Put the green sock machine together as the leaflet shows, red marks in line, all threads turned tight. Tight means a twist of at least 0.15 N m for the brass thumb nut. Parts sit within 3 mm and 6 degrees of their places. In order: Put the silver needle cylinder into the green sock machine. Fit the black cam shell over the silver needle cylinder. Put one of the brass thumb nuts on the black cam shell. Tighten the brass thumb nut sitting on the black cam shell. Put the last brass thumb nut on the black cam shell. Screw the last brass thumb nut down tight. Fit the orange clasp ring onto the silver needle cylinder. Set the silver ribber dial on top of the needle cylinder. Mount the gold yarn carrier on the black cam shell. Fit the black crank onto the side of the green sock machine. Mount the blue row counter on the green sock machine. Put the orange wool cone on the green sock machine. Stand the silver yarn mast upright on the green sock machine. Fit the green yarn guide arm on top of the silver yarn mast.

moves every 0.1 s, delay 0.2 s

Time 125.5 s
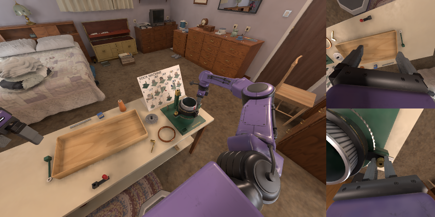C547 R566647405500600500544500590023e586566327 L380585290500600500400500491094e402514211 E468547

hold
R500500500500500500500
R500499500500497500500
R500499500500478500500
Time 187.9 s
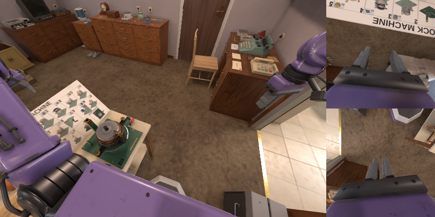C552 R596583319500600500401500484014e617537238 L321598348469594514461500408059e406523295 E518552

B498500501
B491500503
B481500505
B470500508
B460500511
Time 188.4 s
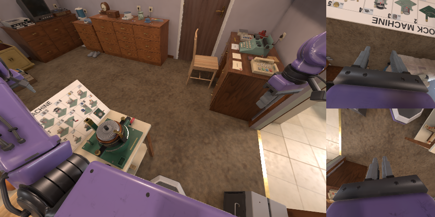C552 R596583319499600500401499484014e617536237 L321598347469594514460500408059e405523295 E518552

B450499514
B443499516
B437499517
B433499517
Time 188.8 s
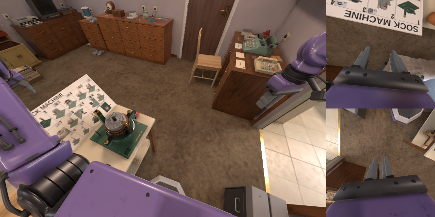C552 R596583319499600500401499484014e617536237 L321598347469594514460500408059e406523295 E518552

B429499519
B427499520
L499499498 B426499521
B428499521
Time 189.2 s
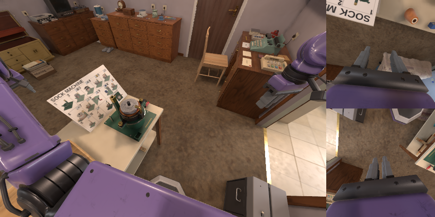C552 R596583319500600500401500484014e617536237 L321598347469594514460500408059e406523295 E518552

L500500499 B432499520
B437499518
L502500502 B442499516
B449499514
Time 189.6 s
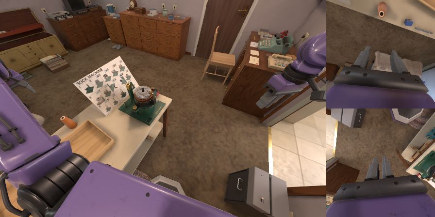C552 R597583319500600500401500484014e618537238 L321598348469594514460501408059e406523296 E518552

B458499511
B469499509
B479500505
L502501504 B489500502
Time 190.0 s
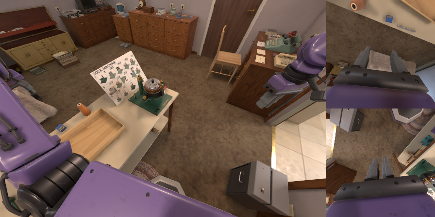C552 R597583319500600501401500484014e618537239 L321598348469594514460501408059e406523296 E518552

hold
hold
hold
hold
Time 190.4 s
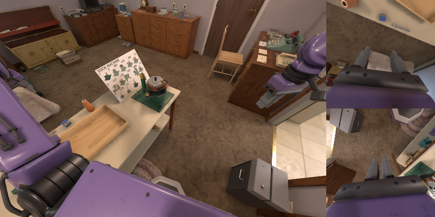C552 R597583319500600501401500484014e617537238 L321598348469594514460501408059e406523296 E518552

hold
hold
hold
hold
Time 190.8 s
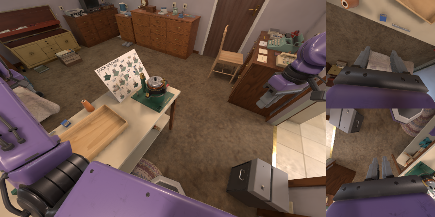C552 R597583319500600500401500484014e617537238 L321598348469594514460500408059e406523295 E518552

L500511500
L500524500
L500547500
L500564502
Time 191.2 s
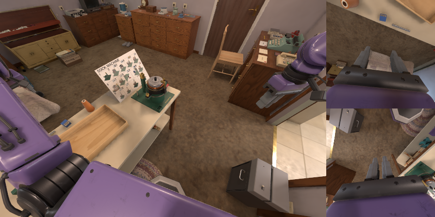C552 R596583319500600500401500484014e617537238 L321598348469594514460500408059e406523295 E518552

L501576502
L501580502
L501580501
L501579501
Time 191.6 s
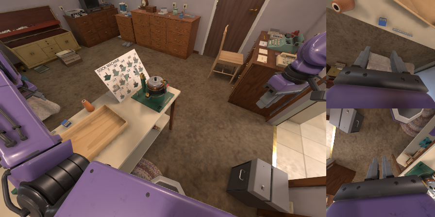C552 R596583319500600500401500484014e617537238 L321618348469594514460500408059e402530299 E518552

L501573501
L501565501
L501548501
L500532500
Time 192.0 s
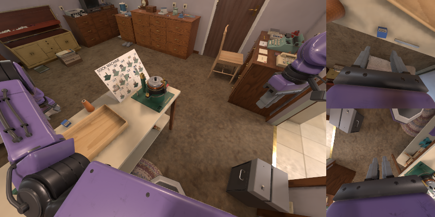C552 R596583319500600500401500484014e617537238 L322645348469594513460500408059e396544304 E518552

L500516500
hold
hold
hold
